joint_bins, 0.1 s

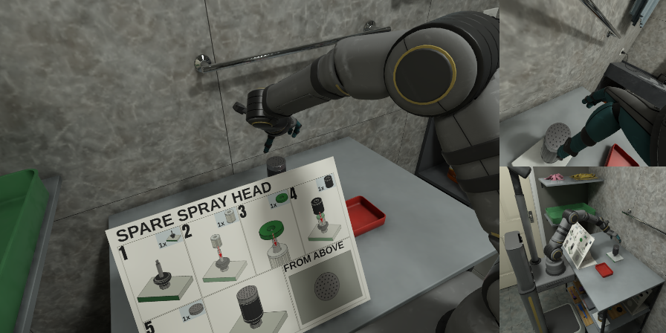R joints -16 30 0 89 -58 52 130, 610 35 203, 42 3 -91, 29 -95 10, 81, tips 13 -8 104, 18 86 105, 3 87 105. Torso joints 588. Base. Camera 9 337 575, 79 -28 -55, -39 -91 -10

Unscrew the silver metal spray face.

132 141 132 108 138 140 109 238 128 130 128 128 126 128 128 126 128 128 128 128 128
